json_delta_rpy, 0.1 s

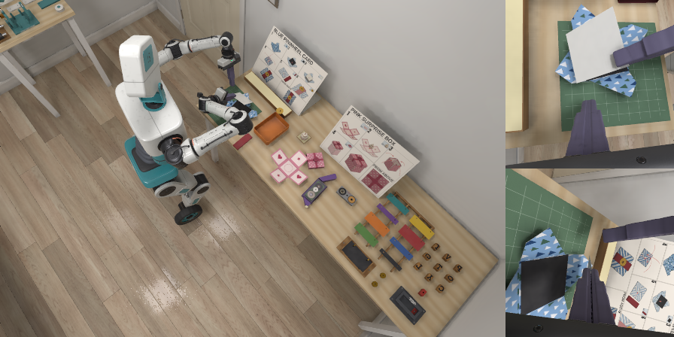R 483 55 102, 75 28 -60, 56 21 80, 0. L 524 140 87, -8 -36 -93, -95 -25 18, 0. Base. Camera -11 -877 1634, 22 30 -93, 86 -50 4

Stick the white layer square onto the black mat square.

{"right": {"position": {"x": -4.8, "y": -5.1, "z": -14.4}, "rotation": {"roll": 0.2, "pitch": 0.5, "yaw": 0.6}}, "left": {"position": {"x": 1.8, "y": -18.7, "z": 0.2}, "rotation": {"roll": 1.5, "pitch": 0.4, "yaw": 1.0}}}
